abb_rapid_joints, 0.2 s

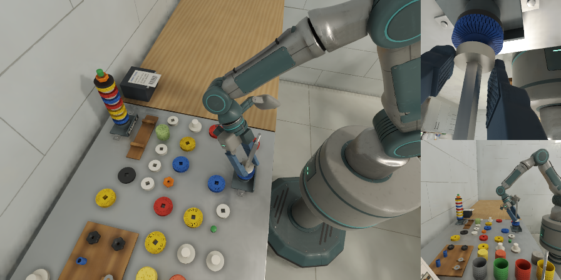R joints -21 32 105 18 76 -148, 387 221 90, -58 10 -81, -31 -94 10, 40. Torso joints 89. Camera 384 591 714, 21 -51 -83, -90 -44 4
MoveAbsJ [-21.4,31.9,104.8,18.5,75.6,-148.3], vmax, fine, tool0;
g_MoveTo 39.8;
Set_torso [89.3];

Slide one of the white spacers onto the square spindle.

MoveAbsJ [-21.5,33.0,105.3,18.6,73.8,-148.7], vmax, fine, tool0;
g_MoveTo 25.6;
